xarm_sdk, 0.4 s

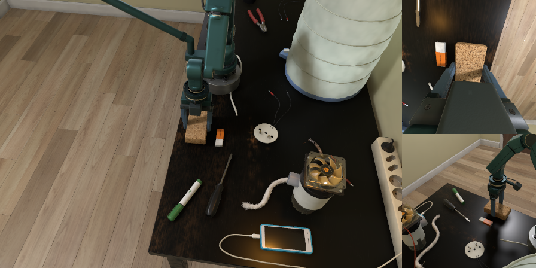R 245 -43 784, 0 0 -100, 3 -100 0, 61. Camera 796 54 1519, -58 -9 -81, -15 99 -1
arm.set_servo_cartesian([245.3, -43.4, 783.7, 179.9, 0.0, 1.8])
arm.set_gripper_position(646)

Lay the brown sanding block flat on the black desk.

arm.set_servo_cartesian([311.8, -40.9, 807.8, 179.9, 0.0, 0.5])
arm.set_gripper_position(540)
